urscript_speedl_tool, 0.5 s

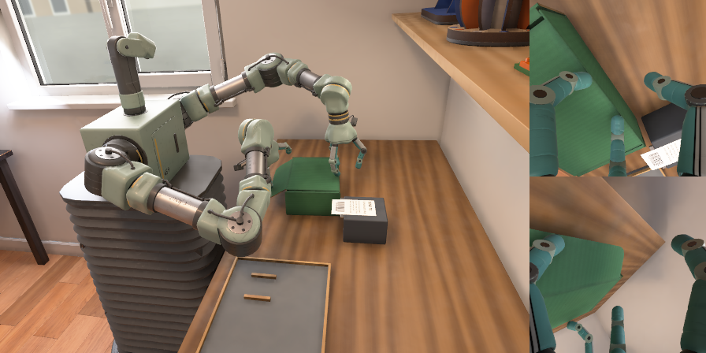R -22 507 1080, 11 70 71, 1 -71 70, 129, tips 0 -72 147, 63 37 147, -63 36 147. L 214 520 1053, 12 99 -2, 98 -12 -16, 68, tips 0 42 146, 36 -21 147, -36 -21 147. Base. Camera 622, -3 46 89, 100 7 0

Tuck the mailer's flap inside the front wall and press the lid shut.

speedl(in_tool([0.003, -0.039, 0.036, 0.00, 0.00, 0.00]), a=5) # right
rq_move(21) # right
set_thumb([0.000, 0.000, 0.000]) # right
set_index([0.000, 0.000, 0.000]) # right
set_middle([0.000, 0.000, 0.000]) # right
speedl(in_tool([0.002, -0.001, 0.014, 0.00, 0.00, 0.00]), a=5) # left
rq_move(132) # left
set_thumb([0.000, 0.000, 0.000]) # left
set_index([0.002, 0.000, 0.000]) # left
set_middle([0.000, 0.000, 0.000]) # left
set_base([0.000, 0.000, 0.000])
